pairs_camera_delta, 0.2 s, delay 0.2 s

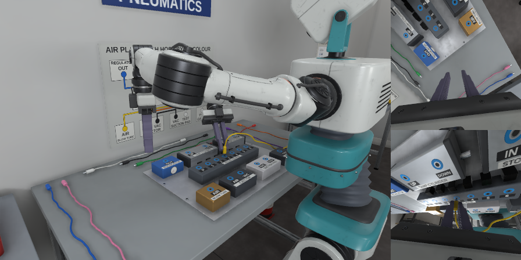R 114 70 975, 16 90 -41, 97 -7 21, 13. L -143 47 739, -1 94 33, 25 33 -91, 36. Base. Camera 462, 1 -94 -33

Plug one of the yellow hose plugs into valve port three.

R: position x=+1 y=+7 z=+3 grip=-13 | L: position x=+0 y=+0 z=+0
